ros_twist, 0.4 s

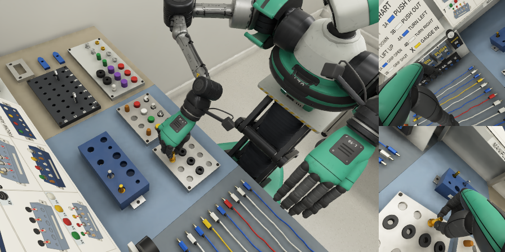R 525 -102 61, 0 0 -100, 100 0 0, 0, tips 15 38 125, 16 58 126, 7 44 67, -9 41 59, -21 40 54. L 475 181 296, 0 0 -100, -100 0 0, 96, tips 15 12 123, 21 -106 124, 4 -106 125, -13 -107 122, -28 -104 102. Base. Camera 814 157 727, -47 -37 -80, -74 66 13

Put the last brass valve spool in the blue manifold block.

right_twist: {linear: {x: 0.051, y: -0.030, z: 0.107}, angular: {x: 0.00, y: 0.00, z: 0.00}}
right_gripper: {position: 0.000}
right_thumb: {thumb_x: 0.000, thumb_y: 0.000, thumb_z: 0.000}
right_index: {index_x: 0.000, index_y: 0.000, index_z: 0.000}
right_middle: {middle_x: 0.000, middle_y: 0.000, middle_z: 0.000}
right_ring: {ring_x: -0.002, ring_y: 0.002, ring_z: -0.002}
right_little: {little_x: -0.001, little_y: 0.002, little_z: -0.002}
left_twist: {linear: {x: 0.000, y: 0.000, z: 0.000}, angular: {x: 0.00, y: 0.00, z: 0.00}}
left_gripper: {position: 0.096}
left_thumb: {thumb_x: 0.000, thumb_y: 0.000, thumb_z: 0.000}
left_index: {index_x: 0.000, index_y: 0.000, index_z: 0.000}
left_middle: {middle_x: 0.000, middle_y: 0.000, middle_z: 0.000}
left_ring: {ring_x: 0.000, ring_y: 0.000, ring_z: 0.000}
left_little: {little_x: 0.000, little_y: 0.000, little_z: 0.000}
cmd_vel: {linear: {x: 0.000, y: 0.000}, angular: {z: 0.000}}
